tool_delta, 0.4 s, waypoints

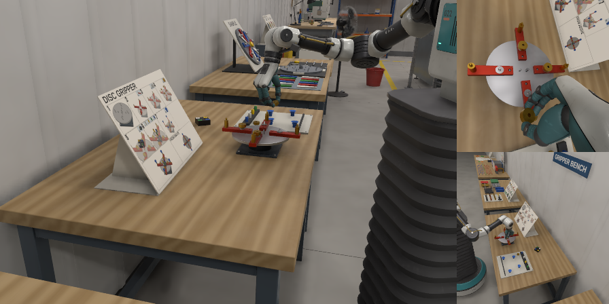R 168 360 1431, 33 94 12, -74 34 -59, 18, tips 15 28 124, 24 62 126, 6 59 125, -10 43 56, -22 42 51. Base. Camera 1327, 0 36 93, 100 -1 0

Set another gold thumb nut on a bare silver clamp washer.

R546525501489485443485t501511497i499495498m501496498r499499500l500500500 B500500500
